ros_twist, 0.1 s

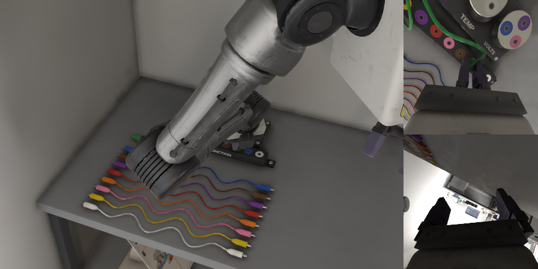R 126 -67 983, -36 61 -71, -31 -79 -52, 94. L 372 184 894, 38 -3 -93, -7 -100 0, 11. Base. Camera -582 568 1827, 71 -22 -66, -29 -96 0

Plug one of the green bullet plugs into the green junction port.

right_twist: {linear: {x: 0.000, y: 0.000, z: 0.000}, angular: {x: 0.00, y: 0.00, z: 0.00}}
right_gripper: {position: 0.094}
left_twist: {linear: {x: -0.021, y: 0.003, z: -0.013}, angular: {x: 0.00, y: 0.00, z: 0.00}}
left_gripper: {position: 0.000}
cmd_vel: {linear: {x: 0.000, y: 0.000}, angular: {z: 0.00}}
